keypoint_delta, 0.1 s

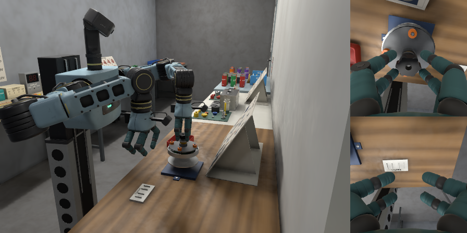R -96 333 703, 0 100 0, -35 0 -94, 37, tips 19 -26 111, 19 26 111, -19 26 111, -19 -26 110. L 31 367 938, 0 100 0, -16 0 -99, 37, tips 19 26 131, 19 -27 131, -19 -26 131, -19 27 131. Base. Camera 517, 0 30 96, 100 0 0

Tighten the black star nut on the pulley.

R500500500498500496501500504t499500500i500501500m500501500r500499500 L500500500537499511465499489t500500499i500500500m500500500r500500500 B500500500
